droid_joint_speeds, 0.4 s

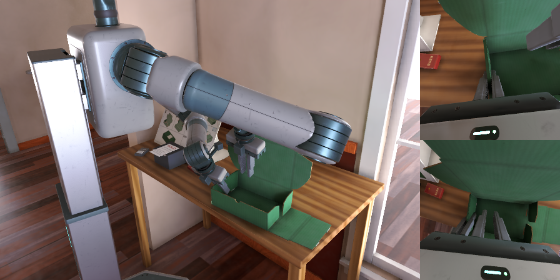R joints 65 50 -98 137 45 -70 75, 433 -151 136, 23 25 -94, 33 -93 -16, 20. L joints 49 -3 -110 108 22 -114 133, 383 -73 33, 53 19 -83, 34 -94 -1, 9. Torso joints 828. Base. Camera -185 -1005 729, 44 80 -41, 87 -50 -4

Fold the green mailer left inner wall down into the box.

[0.00, -0.46, 0.03, -0.39, 0.54, 0.08, -0.05, 0.84, 0.00, -0.01, 0.00, 0.00, 0.00, -0.01, 0.00, 0.93, -0.001, 0.000, 0.000, 0.000]
